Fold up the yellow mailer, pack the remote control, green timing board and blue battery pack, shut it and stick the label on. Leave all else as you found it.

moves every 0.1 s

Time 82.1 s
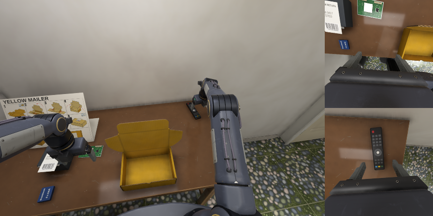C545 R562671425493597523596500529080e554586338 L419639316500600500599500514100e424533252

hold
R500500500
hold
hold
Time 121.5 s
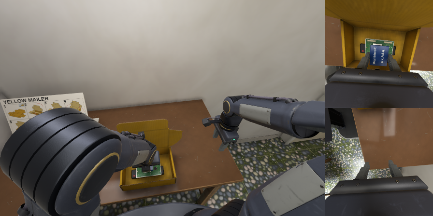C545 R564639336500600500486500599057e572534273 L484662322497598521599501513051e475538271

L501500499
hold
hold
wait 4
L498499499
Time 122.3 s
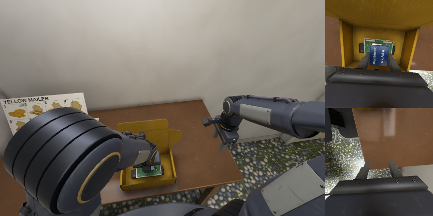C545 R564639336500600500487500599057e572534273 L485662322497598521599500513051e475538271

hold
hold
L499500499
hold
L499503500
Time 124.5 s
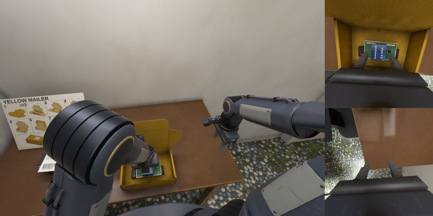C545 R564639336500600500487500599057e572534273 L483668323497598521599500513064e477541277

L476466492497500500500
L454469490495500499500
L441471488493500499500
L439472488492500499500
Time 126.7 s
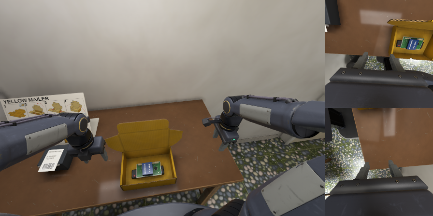C545 R564639336500600500487500599057e572534273 L435639317500600500599500513064e432532255

L500499499 B487501500
B472503500
B457505500
B446506499
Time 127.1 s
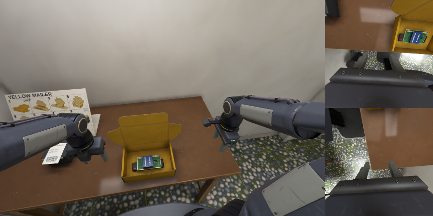C545 R564639335500600500487500599057e573534274 L435639316500600500599500513064e431532256

B439506499
B437506499
B440506500
B444506500
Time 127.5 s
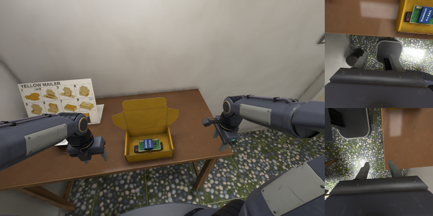C545 R564639336500600500486500599057e572534277 L435639317500600500599500513064e432532259

B454505500
B465504499
B481502499
hold
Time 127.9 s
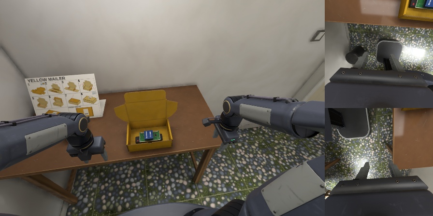C545 R564639337500600500487500599057e572534275 L435639318500600501599500513064e432532257

hold
hold
hold
hold
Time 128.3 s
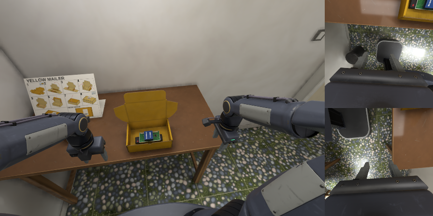C545 R564639336500600500487500599057e572534273 L435639317500600500599500513064e432532255

hold
hold
hold
R490496522499500503500 L499494521500509500500
R479494545499500507497 L499489543501519499497
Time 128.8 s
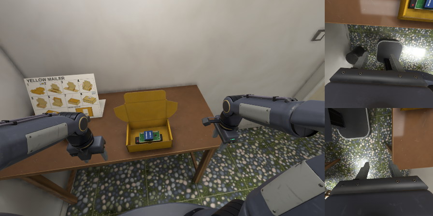C545 R563638339498600500487500599057e571534277 L435638320500600500600500509064e433532258

R472494560498500511500 L499487556501528498500
R472493558498500514500 L500487554501532498500
R471491556498500517500 L501485553502535498500
R471492554498501517497 L502485551502535498497
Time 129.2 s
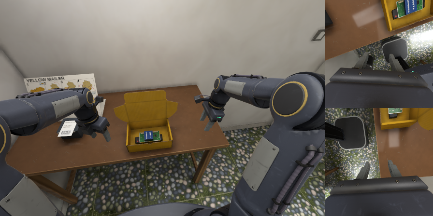C545 R551636362480598496486502599054e565540296 L435633342503600500594497466061e438535273

R471492554497501517500 L502485551502536498500
R470492557497500517497 L502484553502536498497
R472492557498500517500 L502485553502536498500
R473493556498501516497 L501486552502536498497
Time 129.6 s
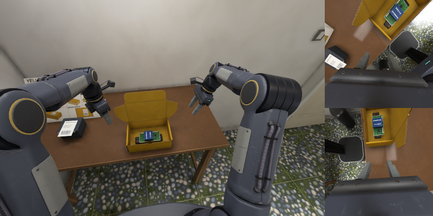C545 R539633385458590491486503599049e563553316 L436627364506600500566496425055e438543289

R472500549498501512500 L500489552502535498500
R470507542499500509497 L499493553502535498497
R479507524 L500508544502528498500
R492502508501501502497 L501519533502520499497
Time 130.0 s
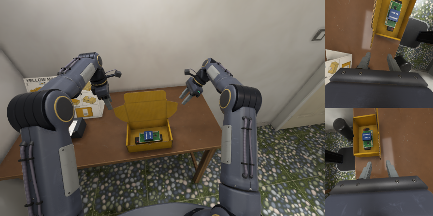C545 R529635402447584489486504599043e560571330 L436625384509600498525495403049e437557306

L502518520502512500500
R500498498501500500497 L501508509501506500497
R500499499500500500500 L500502502
L500501500501500500497
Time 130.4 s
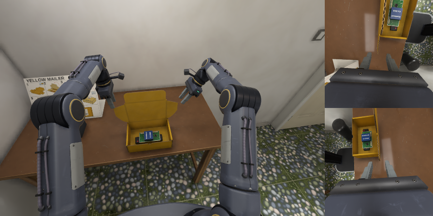C545 R529634402446584490486503599037e560571331 L437630390509600497513496401043e437565313

L499500500501500500500
L500498499500500500497
hold
hold
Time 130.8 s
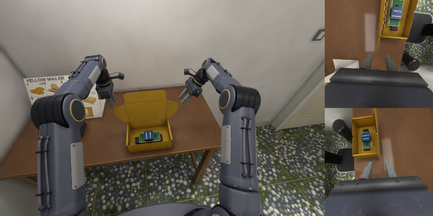C545 R529635402446584490487503599037e560571331 L437630390509600498513496401037e437565313

hold
hold
L499499498
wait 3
R491512497501500500500e492502502 L500515496501497500500e503499500
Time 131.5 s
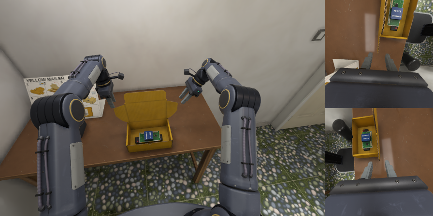C545 R529635402446584490487503599037e560571331 L436630390509600498514497401037e437565313

R482524496501500500476e490503503 L501529495501494500475
R481526496e491505503 L502531495501495500500
R487518498 L502521498
R493510498 L502512498
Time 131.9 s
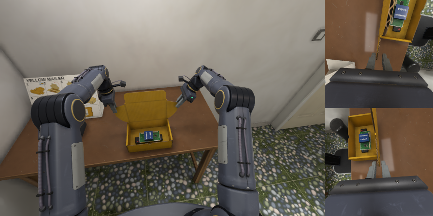C545 R523644402446584490487503599015e557572331 L437641389509600499519498402018e438564312

R496505498501500500485 L501506499500500500489
R499501498
R500500497500502500500 L500500498500499499500
R500500494500510499500 L501500495502493495500
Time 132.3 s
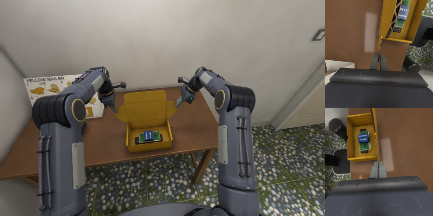C545 R522645401446584492489502599002e556571331 L437643389510600499520497402005e437565313

R500500489500519499500 L502501492504486489500
R499500484501527499500 L504501487508477482500
R497500482501532500500 L506502485511470478500
R495500480501535500500 L510503483515465477500
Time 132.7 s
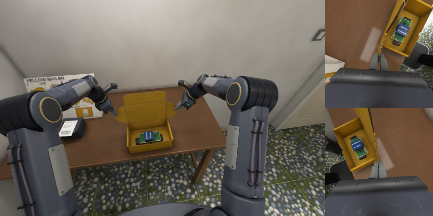C545 R521645396447584516528500596002e558557321 L439644384532593519552500415006e429557304

R494501480501536500500 L513504484518464479500
R492501481502535501500 L514504485520464483500
R490502481503535501500e480477474 L515504487520465486500
R487502482503536502500 L515504487516464492500
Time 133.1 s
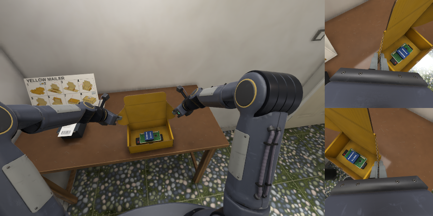C545 R518646389461581543571497570002e555546308 L445645379532574559587502451006e418548289

R485503483504536503500 L514504487510463497500e490501494
R485504485504535504500 L516504489507463498500e500505507
R485504486505533504500 L517505491506466498500e507510519
R488507486509528505500e474501499 L515506490507471498500
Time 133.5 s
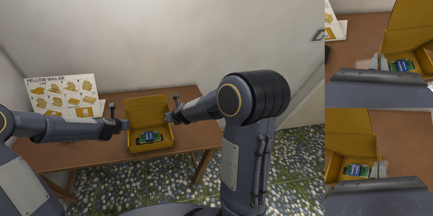C545 R513647383483575564596498527002e542541301 L451647375499567574600502499006e416550289

R491511485514521505500e496508513 L513508487507478498500
R496515485519512505500 L510511486508487499500
R498518485521507504500 L508514485510493499500
R499520486523503503500 L505516485511497500500
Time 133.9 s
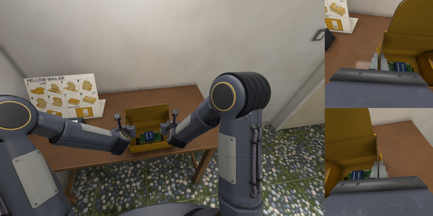C545 R511652377490557581599502511002e542547310 L454651370487559580599500516005e419555299

R499521487524501503500 L503518485512499501500
R499521490523499502500 L502518487513500501500
R499520492520500501500 L502517489512500501500
R500518494518500501500 L502515491510501501500
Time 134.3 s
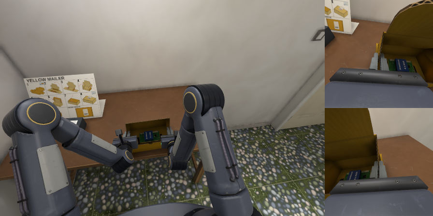C545 R511660372488526596599504511002e531566326 L455660364486543589599497517005e420568310

R500516495516500501500 L502513493507501501500
R500510497510500500500 L501508495
hold
R500501500
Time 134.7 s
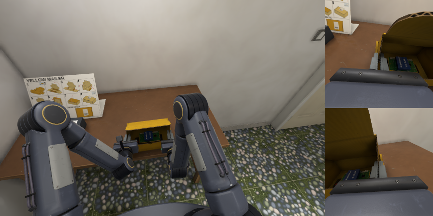C545 R511664371488514598599504512002e525580332 L455663363486539591599497516005e421574315

hold
L501499498500500500510
L503494486
L503487472
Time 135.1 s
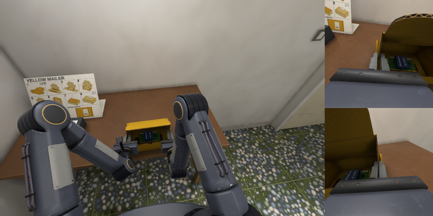C545 R511664371487514598599504512002e525580332 L456661359487539591599497516015e421574314

L489481467496505502500e484474476
L472478471492511505500e467454448
L468476480487518508500e468439424
L480477488484522510500e484439415
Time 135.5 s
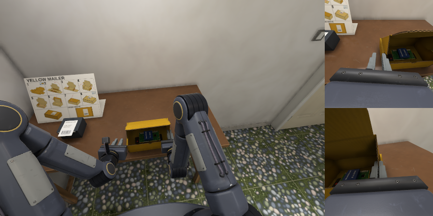C545 R511664372488514598599503512002e525580333 L447653350499550587600506498015e413558297

L487475494482523511500
L491475496481524511500
L494473498481525511500
L498472500481525510500
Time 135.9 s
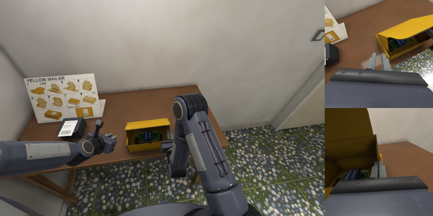C545 R511664372488514598599503512002e525580333 L443642349516571568591517462015e415540267

L503470503479527510500e525484480
L507469505478528511540e518492498
L510472509475530514540
L518476514474533516540
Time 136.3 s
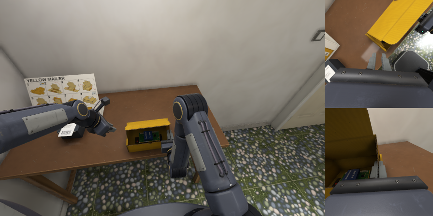C545 R511664372488514598599503512002e525580333 L446630353523591534565512425015e423536264

L528482519473535516540
L533488521473535515540
L536492522475531514540
L541495524479526512540
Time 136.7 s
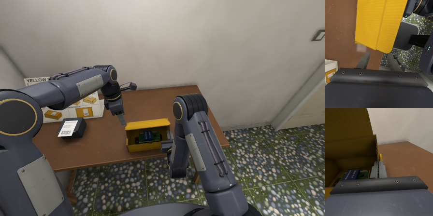C545 R511664372488514598599503512002e524580333 L459625362508599491523490403058e433544290

L544504522486517508540
L544518517494507503540
L533521510499502500528
L521515505
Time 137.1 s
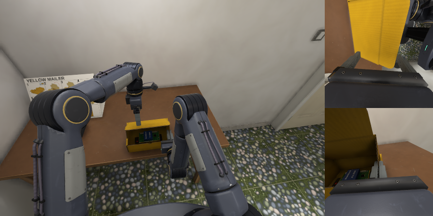C545 R511664371488514598599503512002e524580332 L474631368502598482513482403108e446555306

L508505502
L504502500
hold
hold
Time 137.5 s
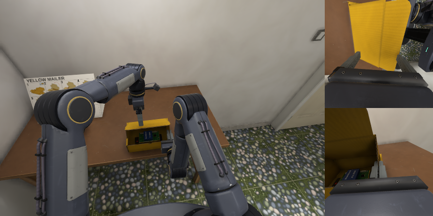C545 R511664372488514598599503512002e524580332 L476632369502598482513482402108e448556307

hold
L499510499
L498521499
L499527494
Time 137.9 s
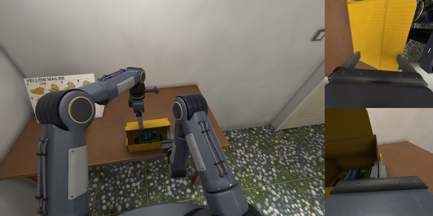C545 R511664372488514598599503512002e524580333 L475638369503598483513482402108e448557308

L501526489
L501527491
L500530496
L499529503
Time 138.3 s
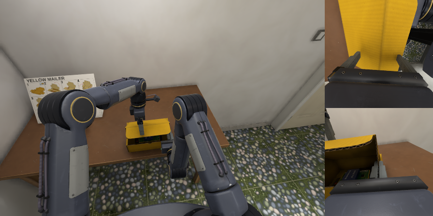C545 R511664372488513598599503512002e524581333 L475648366503598482513481403108e447558309

L498527508501500501494
L498522511501499500500
L498518511501499500482
L498513509505499501500
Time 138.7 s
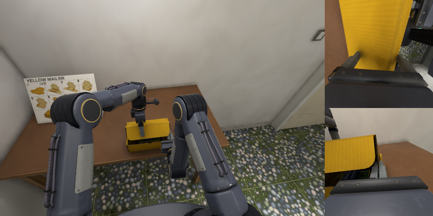C545 R511664372488513598599503512002e524581333 L475655369503598481514481403108e448564314

L499509507509500502469
L499505504511500501500
L500502501509500501500
L500501500
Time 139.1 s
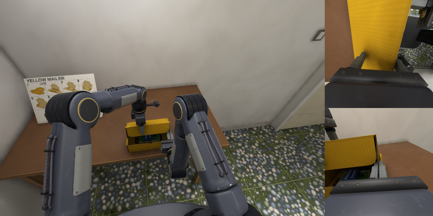C545 R511664372488514598599503512002e524580333 L475658372501600495514494401077e448561312

R500499500500501500510
L500500500501500500497
R500500499500500500500 L500500500501500500496
hold
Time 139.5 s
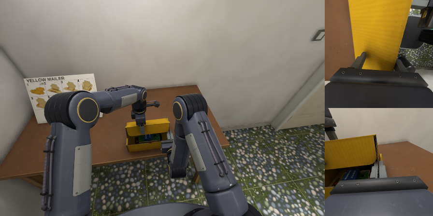C545 R511664372488514598599503512002e524580332 L474658372501600496514496401074e448561311

L500500498
hold
hold
R500499499 L500500499500500500503
R500498496
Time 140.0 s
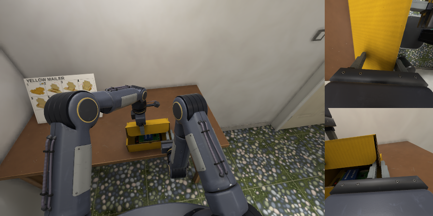C545 R511664372488514598599503512012e524580332 L474658372501600496514496401074e448561311

R501496483
R505494471 L500501498
R521489479 L500505496505500501500
R535485495 L500510495511500502497e507488489
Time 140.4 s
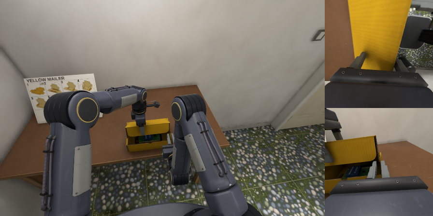C545 R514662364488514598599503512012e524580332 L475658372500600498514498401078e449560310

R530488502 L500514494516500503500
R513495501 L500515493518500503496
L501515493517500502500
L500513493512500502512
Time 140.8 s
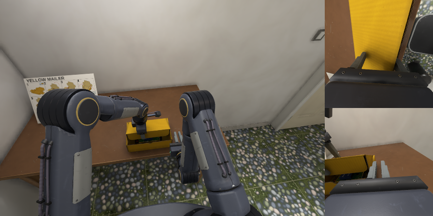C545 R522659365488514598599503512012e529577332 L475664370497597522514522404075e454553304

L501508492501500500500
L501503489490500499523
L501501489487500498500
L501501491489500498522
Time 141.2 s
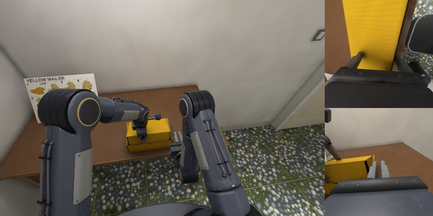C545 R522659365488514598599503512012e529577333 L475665367497598518514518403098e453554305

L501502490493500499500
L502503491495500499500
L501507491496500500500
L500509494496500500500
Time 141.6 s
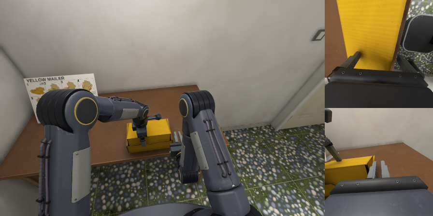C545 R522659365488514598599503512012e529577332 L476666364498599511515512402110e452554306

L500510495496501500500
L500509496496500499500
L500509497497500499500
L500508497
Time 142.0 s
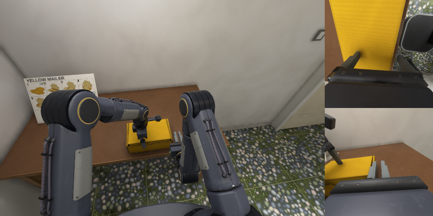C545 R522659365488514598599503512012e529577332 L476669364499600508514508401110e451557308

L500506498
L500505498
hold
hold
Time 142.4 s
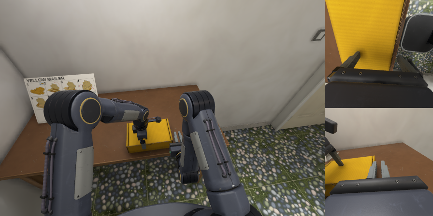C545 R522659365488514598599503512012e529577332 L476671363499600508514508401110e452557308

hold
L500487498
L500471498
L500454500
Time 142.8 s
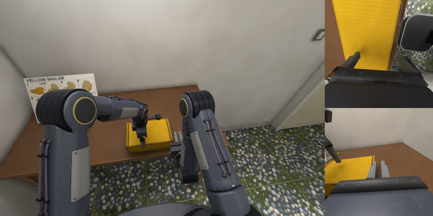C545 R522659365488514598599503512012e529577332 L476664363499600507514507401110e450555306

L496452499500500499500
L475467496503500495500
L451488494508500491500
L436500492516499490500
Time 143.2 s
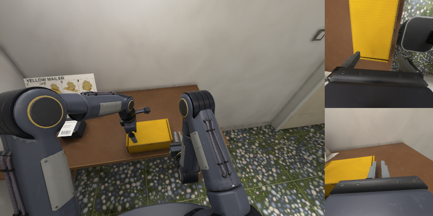C545 R522659365488514598599503512012e529577332 L463653362507599514515513402110e439548297

L435501492523498491460
L438500492526497492460
L440501492525496494460
L447501494522496496500
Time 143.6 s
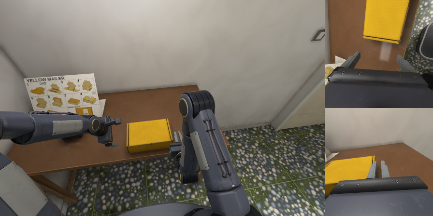C545 R522659365488514598599503512012e529577332 L438654359515587547522544413101e419544282

L452501495520496498500
L455500495519496499460
L448501494520495501460
L442501493522494502464e458522476
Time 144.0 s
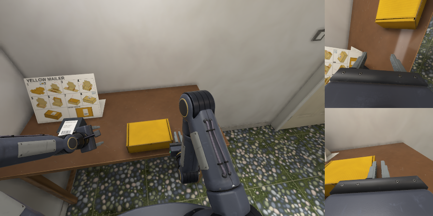C545 R522659365488514598599503512012e529577332 L418654357512570570527566430070e402549272

L438501493524493504500e462524479
L439501493524494506500
L438501493524495509500
L437501492524495512500
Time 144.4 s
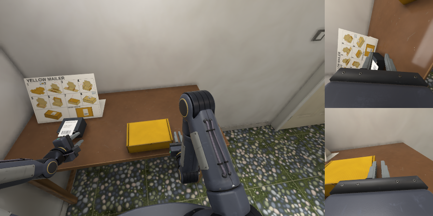C545 R522659365488514598599503512012e529577333 L393655355501543590524588458034e387560264

L439500492523496513500
L441502495521497514500
L447509502515498514500e476538498
L457514509507499512500e483533503
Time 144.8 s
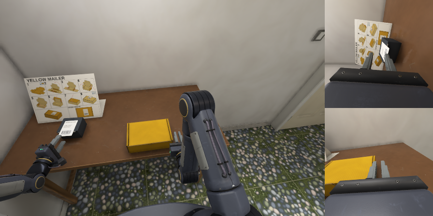C545 R522659365488514598599503512012e530577333 L370657355492519598507598482034e377575262

L473511509502500508500
L487505504
hold
L500499500500499500500
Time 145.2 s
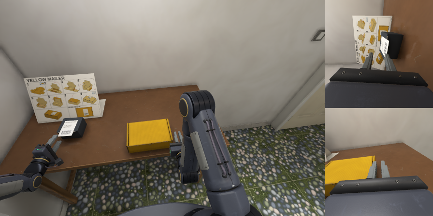C545 R522659365488514598599503512012e530577333 L364660356491518598502598482034e374580263

hold
hold
L501499499
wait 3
L502499500
hold
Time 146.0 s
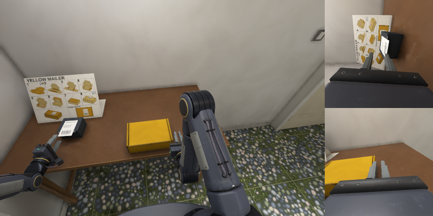C545 R522659365488514598599503512012e530577333 L364660357491518598502598482034e374580263

hold
L502498499
hold
L501498499500500500492
L500509507
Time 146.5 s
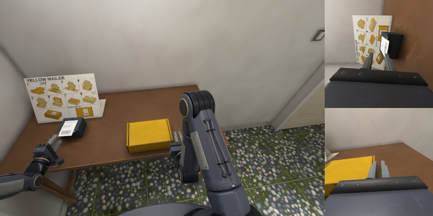C545 R522659365488514598599503512012e530577333 L364660357491518598502598482034e374580263

L498524520
L497528530
L497520533
L499508525
